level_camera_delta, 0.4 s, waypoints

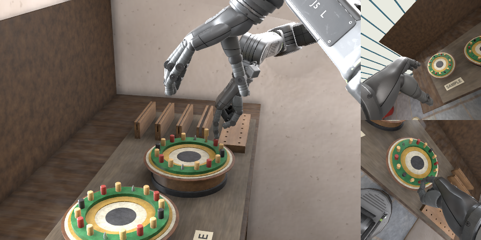R 159 483 1104, 36 93 0, -93 36 4, 0, tips 33 78 94, 29 111 120, 5 40 64, -10 37 59, -22 37 55. L 46 226 681, 0 100 0, 98 0 -21, 96, tips 15 12 123, 21 -106 124, 4 -106 125, -13 -107 122, -28 -104 102. Base. Camera 620, 0 39 92, 100 0 0

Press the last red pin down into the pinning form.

R505511500501500496500i500497502m500500500r500500500l500500500 L500500500500500500500 B500500500
